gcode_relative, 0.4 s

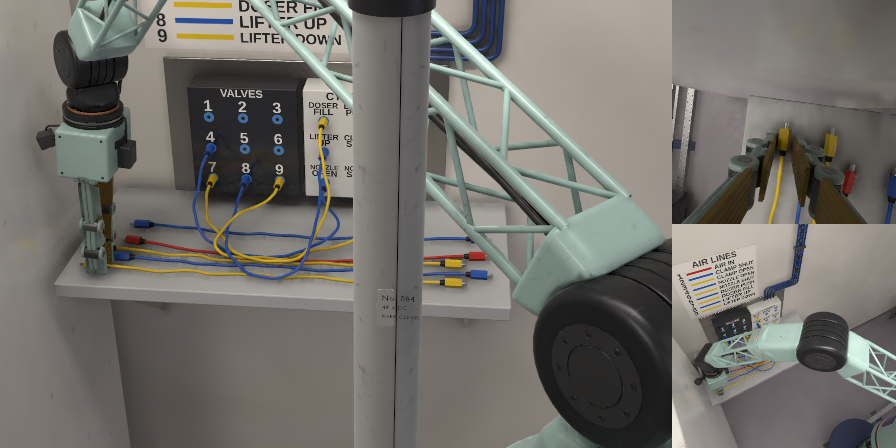R 712 716 25, 0 8 -100, 100 -2 0, 22. Camera -681 174 856, 87 10 -48, 11 -99 -1

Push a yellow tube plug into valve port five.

G91 G1 X0.1 Y-0.3 Z-1.7 A-0.1 B0.1 C0.1 S0.3
